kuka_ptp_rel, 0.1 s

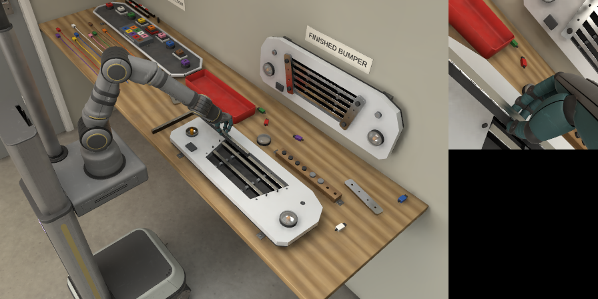R joints 19 19 -8 116 57 21 -74, 492 -142 112, 0 1 -100, 100 0 0, 7, tips 13 29 105, 21 48 106, 6 49 106. Torso joints 572. Base. Camera -224 -1059 1162, 44 56 -70, 78 -62 0

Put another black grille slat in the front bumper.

PTP_REL {A1 2.73, A2 2.70, A3 -1.19, A4 -4.03, A5 -0.32, A6 3.44, A7 -1.57}
GRIP(0.0)
